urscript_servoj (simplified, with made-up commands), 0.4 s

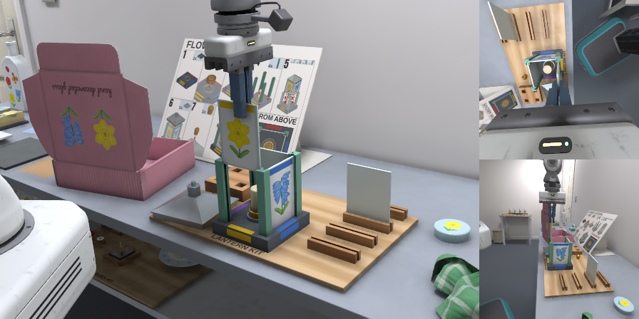R joints 41 19 119 0 42 80, 391 -289 247, 0 0 -100, -85 52 0, 3. Torso joints 518. Base. Camera -460 -426 488, 92 16 -35, 15 -99 -6
servoj([0.7170, 0.3266, 2.0824, 0.0004, 0.7348, 1.4009])
rq_move(249)
set_torso([0.518])
set_base([0.000, 0.000, 0.0000])

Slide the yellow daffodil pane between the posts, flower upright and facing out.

servoj([0.7189, 0.4152, 2.1159, 0.0011, 0.6126, 1.3985])
rq_move(255)
set_base([0.000, 0.000, 0.0001])
